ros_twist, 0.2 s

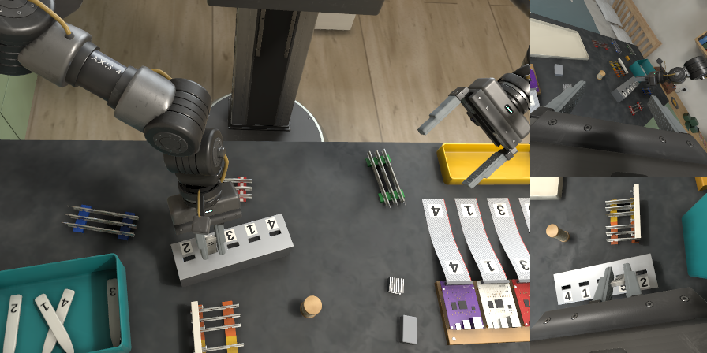R 600 -155 104, 46 14 -88, 29 -96 0, 19. L 496 221 279, 57 -70 -42, -56 -71 42, 110. Camera 846 -148 899, -44 10 -89, 3 99 10

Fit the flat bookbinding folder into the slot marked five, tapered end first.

right_twist: {linear: {x: 0.002, y: 0.002, z: 0.001}, angular: {x: 0.00, y: -0.02, z: 0.00}}
right_gripper: {position: 0.050}
left_twist: {linear: {x: 0.000, y: 0.000, z: 0.000}, angular: {x: 0.00, y: 0.00, z: 0.00}}
left_gripper: {position: 0.110}
